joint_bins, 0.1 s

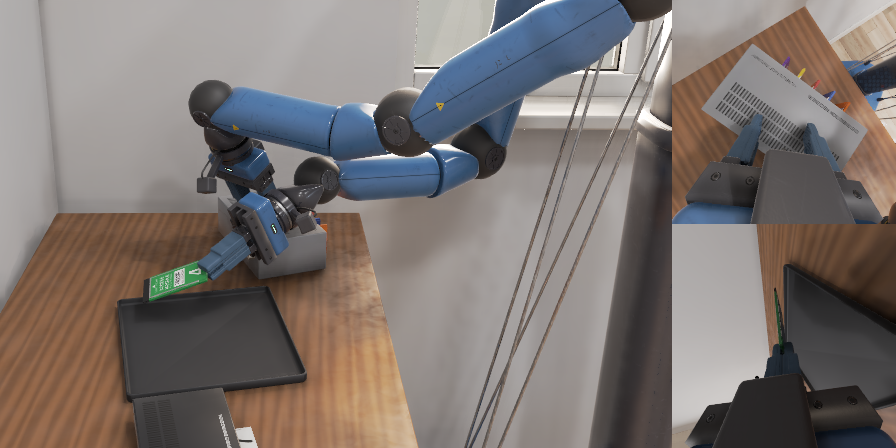R joints -27 9 87 18 -32 72, 608 94 83, 73 55 -41, -35 -22 -91, 4. L joints -28 45 48 27 -100 -102, 537 -142 87, -32 -33 -89, -72 69 0, 60. Torso joints 665. Camera 525 1318 660, -7 -92 -38, -100 7 3

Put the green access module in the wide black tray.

126 132 120 121 133 149 0 128 128 128 128 128 128 163 128
